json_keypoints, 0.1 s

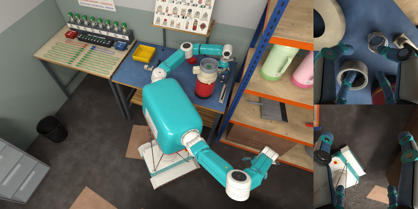R 335 -504 830, 0 -2 -100, -96 -30 0, 126, tips 0 -72 124, 72 0 123, 0 73 123, -73 0 123. L 590 220 848, -1 0 -100, 62 -78 -1, 55, tips 0 34 123, 35 0 123, 0 -35 123, -35 0 123. Base. Camera -256 -611 2019, 18 54 -82, 92 -40 -6
{"right": {"points": [334.5, -502.1, 949.9, 404.9, -482.9, 829.8, 265.3, -526.0, 830.0], "thumb": [0.0, -72.4, 123.5], "index": [72.5, 0.0, 123.2], "middle": [0.0, 72.7, 123.3], "ring": [-72.6, 0.0, 123.2]}, "left": {"points": [590.7, 220.2, 967.8, 613.2, 190.8, 847.6, 566.3, 250.0, 848.0], "thumb": [0.0, 34.2, 122.7], "index": [34.9, 0.0, 123.1], "middle": [0.0, -34.6, 122.5], "ring": [-34.9, 0.0, 122.6]}, "base": [0.0, 0.0, 0.000]}

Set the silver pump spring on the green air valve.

{"right": {"points": [334.8, -502.3, 949.1, 405.2, -483.1, 829.0, 265.6, -526.2, 829.2], "index": [72.7, 0.0, 123.4], "middle": [0.0, 73.0, 123.8], "ring": [-72.5, 0.0, 123.5]}, "left": {"points": [600.6, 205.2, 961.8, 623.1, 176.0, 841.5, 576.3, 235.1, 842.1], "thumb": [0.0, 33.8, 122.7], "index": [34.1, 0.0, 123.0], "middle": [0.0, -33.9, 122.5], "ring": [-34.1, 0.0, 122.6]}, "base": [0.0, 0.0, 0.001]}
